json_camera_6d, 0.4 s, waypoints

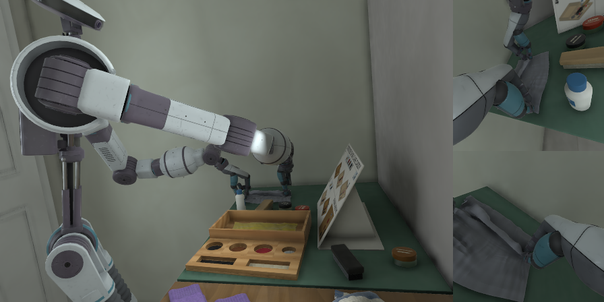R 291 197 1489, 15 98 14, 28 -18 94, 0, tips 20 47 153, 26 65 155, 9 56 79. L 76 217 1486, 13 98 15, -95 16 -27, 0, tips 22 -45 153, 24 -71 155, 9 -54 93. Base. Camera 475, -13 -98 -15
{"right": {"position": [0.291, 0.197, 1.489], "rotation": [-0.950, 0.100, 0.295, 0.275, -0.177, 0.945], "gripper": 0.000, "thumb": [0.020, 0.047, 0.153], "index": [0.026, 0.065, 0.155], "middle": [0.009, 0.056, 0.079]}, "left": {"position": [0.076, 0.217, 1.486], "rotation": [0.286, 0.107, -0.952, -0.950, 0.164, -0.267], "gripper": 0.000, "thumb": [0.022, -0.045, 0.153], "index": [0.024, -0.071, 0.155], "middle": [0.009, -0.054, 0.093]}, "base": [0.000, 0.000, 0.000]}

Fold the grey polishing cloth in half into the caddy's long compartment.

{"right": {"position": [0.292, 0.198, 1.489], "rotation": [-0.950, 0.100, 0.296, 0.275, -0.177, 0.945], "gripper": 0.000, "thumb": [0.023, 0.059, 0.149], "index": [0.028, 0.049, 0.149], "middle": [0.009, 0.056, 0.079]}, "left": {"position": [0.078, 0.232, 1.487], "rotation": [0.286, 0.106, -0.952, -0.950, 0.164, -0.267], "gripper": 0.000, "thumb": [0.022, -0.045, 0.154], "index": [0.024, -0.071, 0.155], "middle": [0.009, -0.054, 0.093]}, "base": [0.000, 0.000, 0.000]}
